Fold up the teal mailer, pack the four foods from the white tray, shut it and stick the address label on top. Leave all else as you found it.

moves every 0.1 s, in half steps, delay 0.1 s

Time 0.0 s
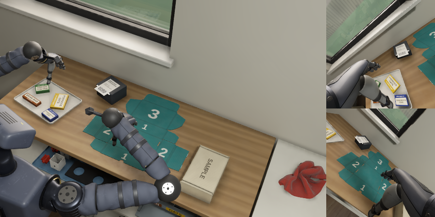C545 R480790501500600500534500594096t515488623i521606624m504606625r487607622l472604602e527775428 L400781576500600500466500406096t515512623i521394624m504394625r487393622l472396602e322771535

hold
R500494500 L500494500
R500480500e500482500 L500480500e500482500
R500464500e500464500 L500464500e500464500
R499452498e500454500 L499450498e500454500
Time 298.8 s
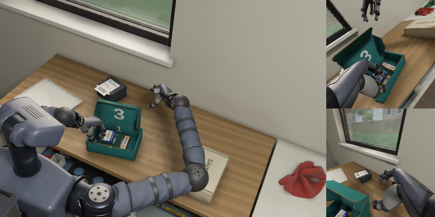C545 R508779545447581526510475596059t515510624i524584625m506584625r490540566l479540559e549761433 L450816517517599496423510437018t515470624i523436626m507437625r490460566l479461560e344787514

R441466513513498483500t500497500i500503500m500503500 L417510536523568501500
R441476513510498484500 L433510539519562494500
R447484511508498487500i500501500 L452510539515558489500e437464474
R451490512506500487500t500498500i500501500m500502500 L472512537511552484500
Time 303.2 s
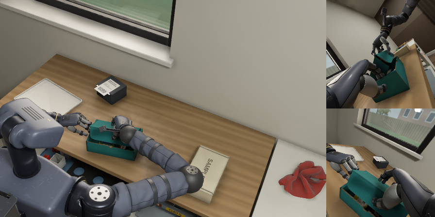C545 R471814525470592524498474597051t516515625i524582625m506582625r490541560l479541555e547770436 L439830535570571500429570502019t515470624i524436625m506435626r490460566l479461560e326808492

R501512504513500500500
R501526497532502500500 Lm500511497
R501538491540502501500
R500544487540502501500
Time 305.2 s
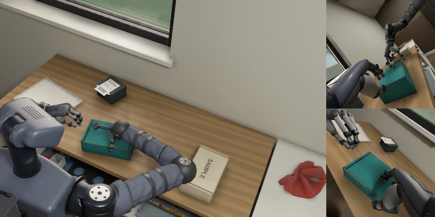C545 R470826518483598493498506600058t515510624i524584625m506583625r490540567l479539559e541771445 L427819537568573499427568502018t515470624i524437625m506436625r490460566l479461560e316799491

R502466499503500501500
R500440500509500501500m500501500
R499422496517500501500m500502500
R499412496523500501500
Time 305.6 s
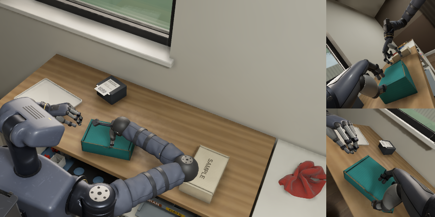C545 R470815518483598499499500600058t515510624i524584625m506583625r490540567l479539559e543766444 L427819537568573499427568502019t515470624i524437625m506436625r490460566l479461560e316799491

R501432496521500499500
R501468497m500501500
hold
hold
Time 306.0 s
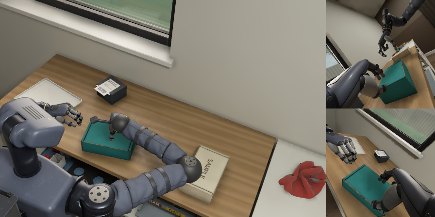C545 R470806518483598508499491600059t515510624i524584625m506584625r490540567l479539559e544764441 L427819537568573499427568502019t515470624i524437625m506436625r490460566l479461560e316799491

hold
hold
B502500500
B510500500
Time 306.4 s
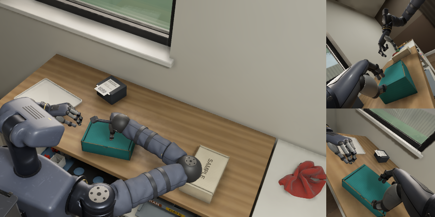C545 R470806518483598508498491600059t515510624i524584625m506584625r490540567l479539559e544764442 L427819537568573499427568502019t515470624i524437625m506436625r490460566l479461560e316799491

B523500500
B530500500
B526500500
B513500500
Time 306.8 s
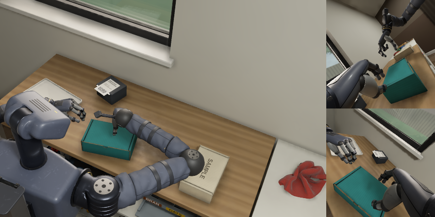C545 R474807529483598508499492600059t515510624i524584625m506584625r490540567l479539559e548764451 L431820548568573498427568501019t515470624i524437625m506436625r490460566l479461560e320799501

hold
hold
hold
hold
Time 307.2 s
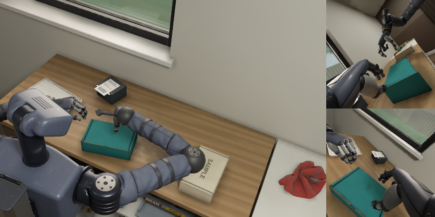C545 R473805527483598509498491600059t515510624i524584625m506584625r490540567l479539559e548764452 L431818547568573499427568502019t515470624i524437625m506436625r490460566l479461560e320799501

hold
L500500500
hold
hold
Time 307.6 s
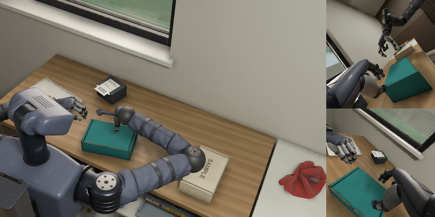C545 R474806528483598508498491600059t515510624i524584625m506584625r490540567l479539559e548764452 L431819548568573499427568502019t515470624i524437625m506436625r490460566l479461560e320799501

hold
R501500502500498500500t500501500i500499500m500499500 L501500504i500499500
R504498501502492499500t500503500 L499496509500494500500
R510498499506484498500t500507500i500497500m500497500r500500498l500501499 L499492517500486500500t500501500m500499500
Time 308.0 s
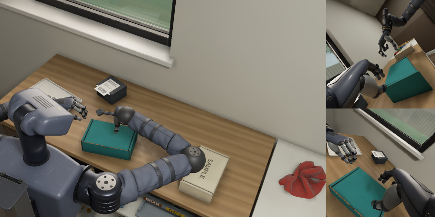C545 R474806528483598508496491599057t515511624i524583625m506584625r490540567l479539559e549764451 L431819549568573500427568500019t515470624i524436625m506436625r490460566l479461560e320799501

R515498499508474497500t500505500i500495500m500495500r500500499l500501500 L499492528500480500500
R517498501508468497500t500504500i500495500l500500501 L501490535500478500500
R521496501509466497500t500504500i500495500m500495500 L500488540501474502500
R523496501511462496500i500495500m500495500 L500488544501470502500t500501500i500499500m500499500
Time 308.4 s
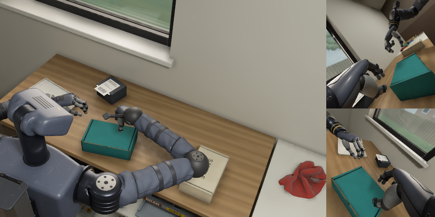C545 R478805529483598511474485596046t515517625i524577625m506578625r490540566l478539560e552764445 L431817556567573511427568488020t515471624i524436625m506436625r490460566l479461560e319797502

R525496498512458498500t500504500i500495500m500495500 L499486547500468500500
R525496498513456500500t500504500i500495500m500496500 L501486548500468500500
R523496501511462501500t500504500i500495500m500496500 L501486542501472502500
R520496502509470501500t500504500m500496500 L503488535501478502500e497440528
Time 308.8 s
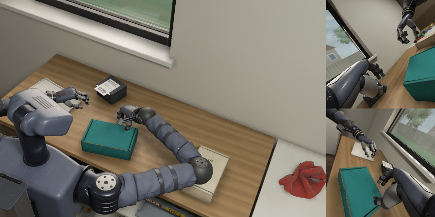C545 R483804529480597514448478582035t515521625i524571625m506572625r490540566l478539560e554764440 L431814566562574525431567472022t515472624i524435625m506435625r490460566l479461560e318790505

R517498501509472501500t500504500m500498500l501500499 L502490531500480500500e501422535
R515498499509474501500i500496500m500497500l501500500 L502490527499480498500e506416536
R515498499506476500500t500503500i500498500m500499500 L498492526500482500500e511414534
R515498499506478500500t500508498i500495499m500496499r500501498l500500499 L498494526501484502500
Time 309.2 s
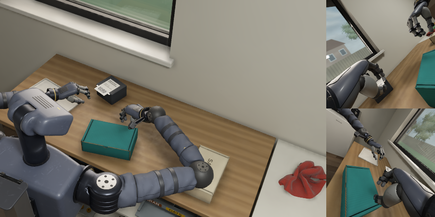C545 R486804529477596515433473570027t515525625i524567625m506569625r490540566l479539560e555767438 L431811573559574533436568463022t515472624i524435625m506435625r490460566l479461560e319773513

R515498499507478502500t500502500i500499500m500499500r501500500l500500499 L497494528501482502500t500501500i500499500m500499500
R516498499508472504500t500505499i500497500m500498500r500500499 L498494532499478503500
R521496499508466506500t500502501i500496501m500497501r500500501l500500501 L500492538499474503500
R523498501508466506500t500503500i500495500m500496500e493518511 L500490540501474502500
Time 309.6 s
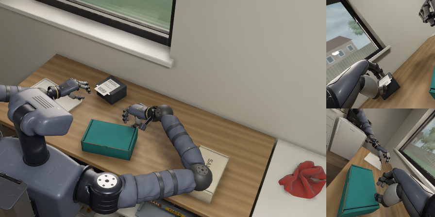C545 R489803529471595515422468553018t516531624i524563626m506566625r490540565l479539559e554771438 L431810580552574542443567453024t515473624i524434625m506434625r490460566l479461560e324761518

R521498501508468504500t499502501i500495500m500496501e492512515 L500490538501476502500
R517498501507474502500t499504500i500495500m500495500e492510515 L500492532500480500500
R513498500505478503500t500504500m500495500e493512511 L500494525500484500500
R508498499503486503500t500502499i500498499m500499499e495506510 L501496515500490500500
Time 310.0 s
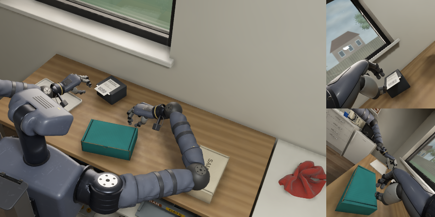C545 R493803529466593514414463535009t515535624i524557626m506560625r490540566l478539560e552774441 L430808588545574550450567445024t515473624i524434625m506434625r490460566l479461560e329756521

Rt501506499i499497499m500497499r500500499l501500499
Rt500499500i500499500m501500500r500500501l501500500 L502498499
Rt500504499i500498500m500497500r500500499l500500499
Rt501509497i499496498m500495498r500500497l500500498 Li500501500
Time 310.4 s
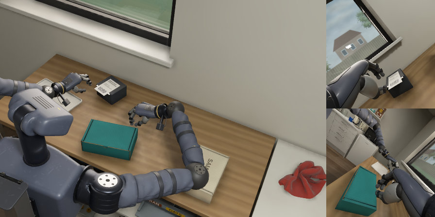C545 R493803529465593513413462533004t515537624i524555625m506558625r490540566l479539559e552774442 L431808588544574550451567444024t515473624i524434625m506434625r490460566l479461560e330756522

Rt501512496i499495498m499494498l501500497 L503522503510500492500t501496500i499501500m500502500r500500499
Rt499496502i501503501m500501501r500500502l500500501 L507554508523498482500t500499500i499500500m500501500r499500500
Ri501504501r500500502 L509578514529498474500r499500500
Rt500494502r500500502l500500502 L517580520527500474500i500501500r500500501e545594510
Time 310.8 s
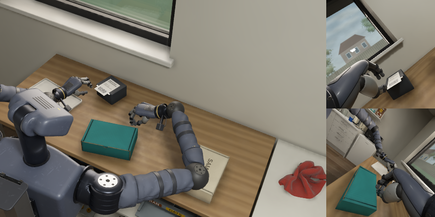C545 R493803529465593513413462533002t515539624i524556625m506556625r490540565l479539559e552774442 L432816591551562560460579453022t515471624i523434625m506435625r489460566l479461560e332771522

L525574523523500480500r501500500e559576512
L533550529513500489500e562552515
L535530535
L531510538
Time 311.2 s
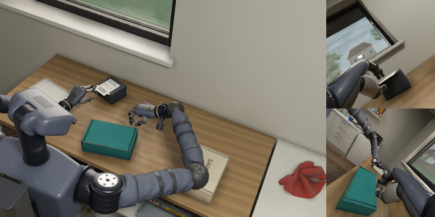C545 R494803529465593513413462533005t515537624i524557625m506557625r490540566l479539559e552774442 L439827597557550566467587462021t515472624i523435625m506435625r490460566l479461560e344782525

L528504535500500500500
L525500530
L520500523t500496500i500504500m500505500
L510500511
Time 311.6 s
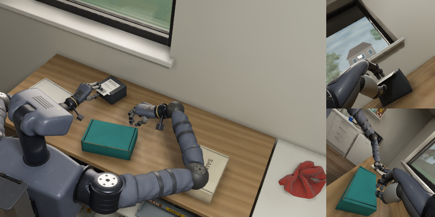C545 R493803529465593513413462533005t515537624i524557625m506557625r490540566l479539559e552774442 L444828604557550565467587462020t515471624i523436625m506436625r490460566l479461560e352784527

Lt500496500i500504500m500505500
Lt500496500i500504500m500505500
Lt500496500i500504500m500505500
Lt500496500i500504500m500505500
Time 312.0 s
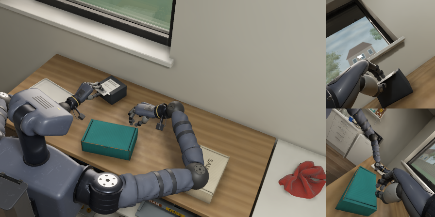C545 R493803529465593513413462533005t515537624i524557625m506557625r490540566l479539559e552774442 L444828604557550566467587462008t515465624i523442625m506443625r490460566l479461560e352784527

Lt500496500i500504500m500505500
Lt500496500i500504500m500503500
L500500500t500496500i500505500m500500499
Lt500499500i500501500m500502499
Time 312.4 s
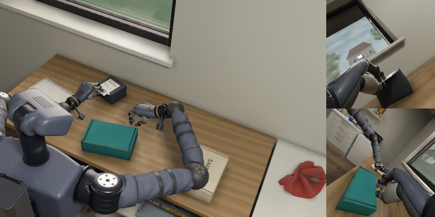C545 R493803529465593513413462533005t515537624i524557625m506557625r490540566l479539559e552774442 L444828604557550566467587462002t515462625i524446626m506445626r490460566l479461560e352784527

Lt501494498i499502499m500505498r500500499l500500499
Lt501488495i499504497m500507497r500500497l500500497
Lt501485494i499506497m499508496l501500497
Lt501488495r500500497
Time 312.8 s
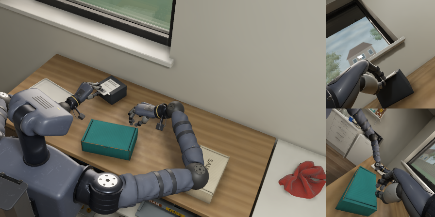C545 R493803528465593513413462533005t515537624i524557625m506557625r490540566l479539559e552774442 L444827604557549566468587463000t515459623i524446625m507446626r491460564l479461557e352784527

Lt501490496i498506498m499509496r500500497l501499497
hold
Lr500500497l500500498
L499504498r499500497l500500498
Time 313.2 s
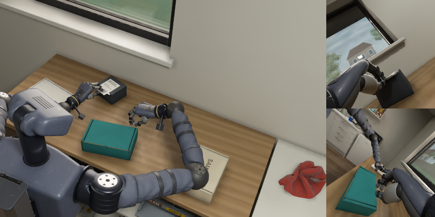C545 R493803528465593513413462533005t515537624i524557625m506557625r490540566l479539559e552774442 L444827604557549566468587463000t515460623i523447625m506446625r491460560l479460554e352784527

L492504490
L483502480
L473500469r500499498l500499499
L467496463e459486490
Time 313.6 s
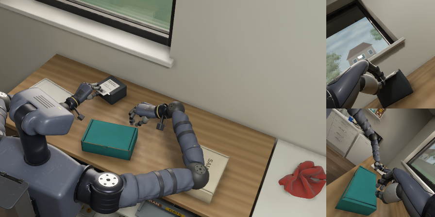C545 R494803529465593513413462533005t515537624i524557625m506557625r490540566l479539559e552774442 L442827601557550566468587463000t515459623i523446625m506446626r490460558l479460552e348784526

L467496463
L467494463t501491497r500499499l500499499
L466488461i499507497
L465474459r500498499
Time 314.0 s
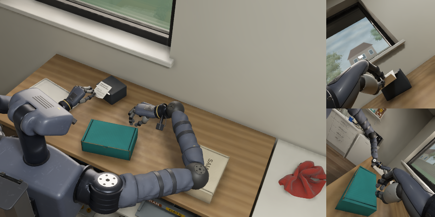C545 R493803529465593513413462533005t515537624i524557625m506557625r490540566l479539559e552774442 L435826593556550566467587462000t515458623i523447625m506448625r490459557l478459551e338781523

L465456459
L469444462e447462480
L475434470
L480436477
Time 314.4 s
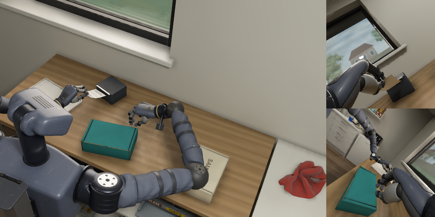C545 R493803529465593513413462533005t515537624i524557625m506557625r490540566l479539559e552774442 L428814585556550566467587462000t515458623i523447625m506448625r490457556l478459551e327774518

L489458487
hold
hold
hold
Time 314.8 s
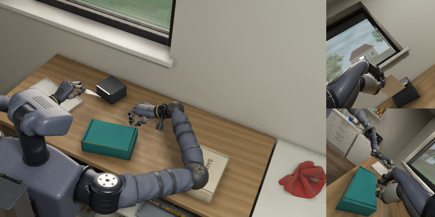C545 R493803529465593513413462533005t515537624i524557625m506557625r490540566l479539559e552774442 L427809583557550566467587462000t515458623i523447625m506448625r490457556l478459551e324772517

hold
L484460489500522500500
L472424478498544501500
L472432465497550503500e450452464
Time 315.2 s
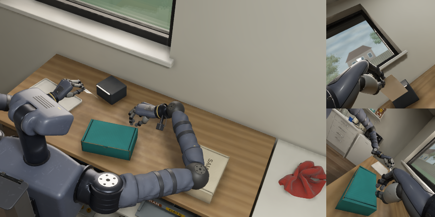C545 R494803529465593513413462533005t515537624i524557625m506557625r490540566l479539559e552774442 L424801581566550556462587468000t515458623i523447625m506448625r490457556l478459551e318768513

L489464455497548505500e478456484
L517482444497548505500
L539490434497550505500t500492498
L557492424497548503500
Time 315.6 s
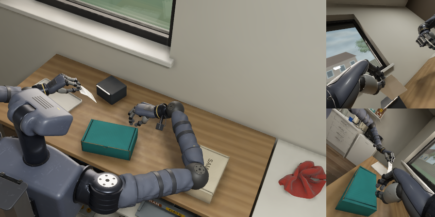C545 R493803529465593513413462533005t515537624i524557625m506557625r490540566l479539559e552774442 L427796568579553530450585482000t515458623i523447625m506448625r490457556l478459551e316760512

L570490418497546503500
L579492415499544504500
L584494417499542504500e560472541
L584496424499536503500e566474541
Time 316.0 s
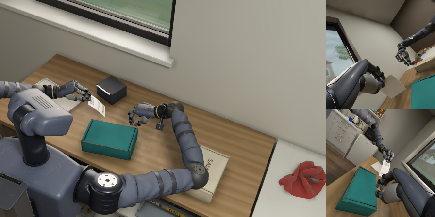C545 R493803529465593513413462533005t515537624i524557625m506557625r490540566l479539559e552774442 L443795550583556503444583499000t515458623i523447625m506448625r490457556l478459551e326755519

L580496429499530503500e562484536
L570496439501524502500
L558498452501518502500
L533500472
